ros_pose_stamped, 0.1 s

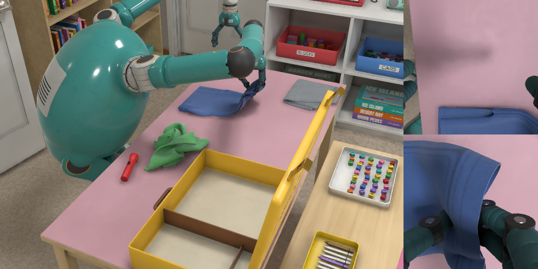R 508 -249 84, 5 -6 -100, 63 -77 8, 1, tips 0 -23 143, 12 -4 144, -12 -5 144. L 553 36 140, 0 0 -100, 64 -77 0, 109, tips 0 64 145, 12 -62 147, -12 -62 147. Base. Camera -351 -1572 978, 35 74 -58, 90 -44 -1
right_pose: {position: {x: 0.5081, y: -0.2491, z: 0.0837}, orientation: {x: 0.940, y: 0.338, z: 0.010, w: 0.038}}
right_gripper: {position: 0.0012}
right_thumb: {thumb_x: 0.0000, thumb_y: -0.0228, thumb_z: 0.1431}
right_index: {index_x: 0.0115, index_y: -0.0045, index_z: 0.1442}
right_middle: {middle_x: -0.0115, middle_y: -0.0046, middle_z: 0.1438}
left_pose: {position: {x: 0.5527, y: 0.0362, z: 0.1396}, orientation: {x: 0.940, y: 0.341, z: -0.001, w: 0.002}}
left_gripper: {position: 0.1093}
left_thumb: {thumb_x: 0.0000, thumb_y: 0.0640, thumb_z: 0.1454}
left_index: {index_x: 0.0115, index_y: -0.0625, index_z: 0.1470}
left_middle: {middle_x: -0.0115, middle_y: -0.0624, middle_z: 0.1471}
base: {forward: 0.0000, left: 0.0000, turn_left: 0.000}

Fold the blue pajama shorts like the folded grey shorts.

right_pose: {position: {x: 0.4966, y: -0.2347, z: 0.0977}, orientation: {x: 0.940, y: 0.337, z: 0.013, w: 0.053}}
right_gripper: {position: 0.0000}
right_thumb: {thumb_x: 0.0000, thumb_y: 0.0065, thumb_z: 0.1291}
right_index: {index_x: 0.0115, index_y: -0.0255, index_z: 0.1306}
right_middle: {middle_x: -0.0115, middle_y: -0.0245, middle_z: 0.1310}
left_pose: {position: {x: 0.5527, y: 0.0360, z: 0.1395}, orientation: {x: 0.940, y: 0.341, z: -0.001, w: 0.002}}
left_gripper: {position: 0.1099}
left_thumb: {thumb_x: 0.0000, thumb_y: 0.0644, thumb_z: 0.1451}
left_index: {index_x: 0.0115, index_y: -0.0628, index_z: 0.1469}
left_middle: {middle_x: -0.0115, middle_y: -0.0628, middle_z: 0.1470}
base: {forward: 0.0001, left: 0.0000, turn_left: 0.000}
